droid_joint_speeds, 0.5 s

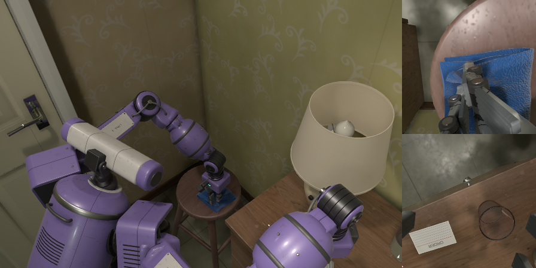R joints 103 146 -51 88 -58 112 -145, 333 -590 1004, -3 4 -100, 77 64 0, 128. L joints 135 32 -118 88 97 -50 78, 598 -71 493, 0 0 -100, 5 100 0, 1. Torso joints 154. Camera -132 -687 1947, 50 46 -74, 62 -78 -7

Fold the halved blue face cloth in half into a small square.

[0.00, 0.00, 0.00, 0.00, 0.00, 0.00, 0.00, 0.00, 0.01, -0.03, -0.03, 0.01, 0.01, 0.03, 0.03, 0.96, 0.001]
